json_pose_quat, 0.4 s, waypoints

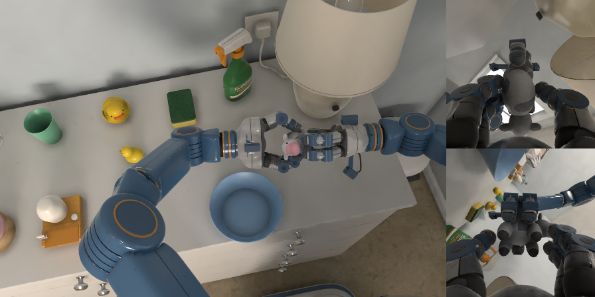R 497 -8 153, 14 99 1, -62 8 78, 70, tips 0 -46 116, 15 46 118, -15 46 118. L 505 27 152, -15 -99 -2, 76 -13 63, 39, tips 0 30 116, 15 -31 118, -15 -32 117. Camera 173 194 898, 42 -3 -91, -19 -98 -6
{"right": {"position": [0.497, -0.008, 0.153], "rotation": [0.283, -0.186, 0.679, 0.651], "gripper": 0.070, "thumb": [0.000, -0.046, 0.116], "index": [0.015, 0.046, 0.118], "middle": [-0.015, 0.046, 0.118]}, "left": {"position": [0.505, 0.027, 0.152], "rotation": [0.607, 0.667, 0.259, -0.345], "gripper": 0.039, "thumb": [0.000, 0.030, 0.116], "index": [0.015, -0.031, 0.118], "middle": [-0.015, -0.032, 0.117]}}

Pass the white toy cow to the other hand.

{"right": {"position": [0.497, -0.006, 0.153], "rotation": [0.284, -0.186, 0.679, 0.651], "gripper": 0.057, "thumb": [0.000, -0.038, 0.116], "index": [0.015, 0.037, 0.118], "middle": [-0.015, 0.037, 0.118]}, "left": {"position": [0.505, 0.026, 0.153], "gripper": 0.024, "thumb": [0.000, 0.027, 0.115], "index": [0.015, -0.028, 0.116], "middle": [-0.015, -0.028, 0.116]}}
